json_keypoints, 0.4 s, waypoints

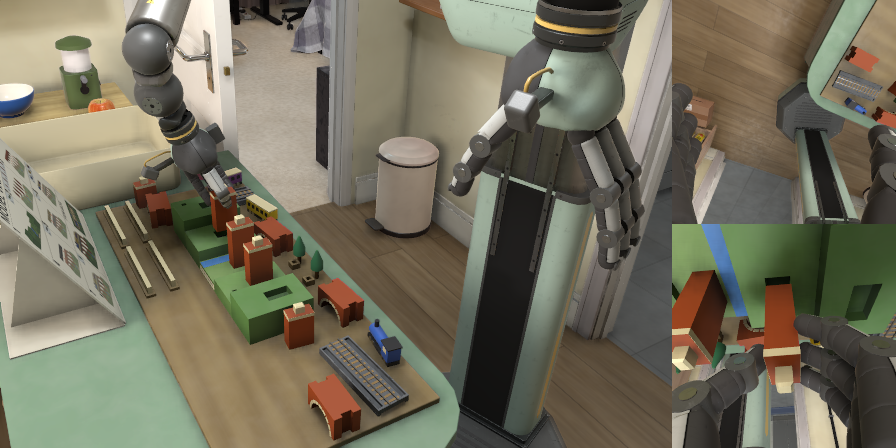R 381 -397 133, -37 12 -92, -34 -94 1, 17, tips 0 -18 144, 23 16 146, 0 17 146, -23 17 146. L 563 253 444, 0 0 -100, 0 -100 0, 126, tips 0 76 145, 23 -74 147, 0 -74 147, -23 -74 147. Base. Camera 1055 432 729, -66 -54 -53, -65 76 2
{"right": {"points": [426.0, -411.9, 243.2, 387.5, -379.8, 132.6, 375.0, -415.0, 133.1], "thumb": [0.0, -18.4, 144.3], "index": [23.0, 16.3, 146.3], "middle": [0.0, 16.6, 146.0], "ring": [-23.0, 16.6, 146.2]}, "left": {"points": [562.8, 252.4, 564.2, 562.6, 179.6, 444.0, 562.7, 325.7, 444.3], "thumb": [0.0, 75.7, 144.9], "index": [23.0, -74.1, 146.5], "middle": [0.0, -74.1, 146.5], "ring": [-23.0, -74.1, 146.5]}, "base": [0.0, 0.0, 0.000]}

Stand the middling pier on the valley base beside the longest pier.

{"right": {"points": [426.0, -411.3, 239.4, 385.3, -386.4, 128.7, 377.8, -407.5, 129.0], "thumb": [0.0, 2.8, 134.6], "index": [23.0, 5.0, 142.1], "middle": [0.0, 5.2, 141.8], "ring": [-23.0, 5.2, 141.9]}, "left": {"points": [562.7, 252.7, 564.1, 562.5, 179.8, 444.1, 562.5, 325.9, 444.2]}, "base": [0.2, -0.1, 0.000]}
